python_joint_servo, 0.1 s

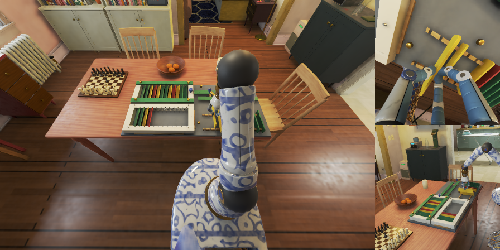R joints -12 37 -20 104 19 43 72, 523 -22 115, 0 2 -100, -1 -100 -2, 1, tips 0 -11 146, 6 5 145, -4 5 145. Torso joints 522. Base. Head 0 57. Camera 9 151 783, 54 0 -84, 0 -100 0
arm.servo_j([-0.205, 0.642, -0.342, 1.809, 0.328, 0.746, 1.261])
arm.gripper.move(0.001)
arm.move_thumb(0.000, -0.011, 0.146)
arm.move_index(0.006, 0.005, 0.145)
arm.move_middle(-0.004, 0.005, 0.145)
torso.move(0.522)
base.move(0.000, 0.000, 0.000)
head.move(-0.001, 1.001)

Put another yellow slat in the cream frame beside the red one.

arm.servo_j([-0.205, 0.623, -0.287, 1.778, 0.391, 0.810, 1.270])
arm.gripper.move(0.028)
arm.move_thumb(0.000, 0.015, 0.128)
arm.move_index(-0.021, -0.012, 0.120)
arm.move_middle(0.023, -0.013, 0.119)
head.move(-0.001, 1.000)
